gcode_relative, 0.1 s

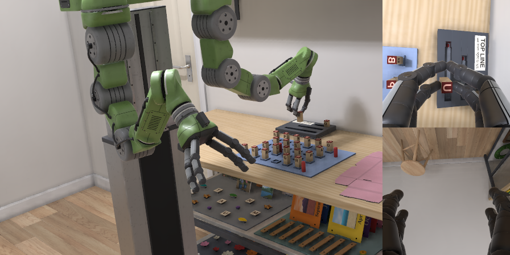R 566 -238 1083, 71 0 -71, 0 100 0, 126, tips 18 -74 147, 18 74 147, -18 74 147, -18 -74 147. L -24 699 914, -37 14 -92, -5 98 17, 0, tips 18 6 146, 18 -7 146, -18 -15 147, -18 16 147. Base. Camera 1406 -957 1518, -76 58 -28, 63 77 -10

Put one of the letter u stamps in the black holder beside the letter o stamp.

T2 G91 G1 X4.7 Y23.6 Z-0.3 A0.2 B0.0 C0.1 S0.0
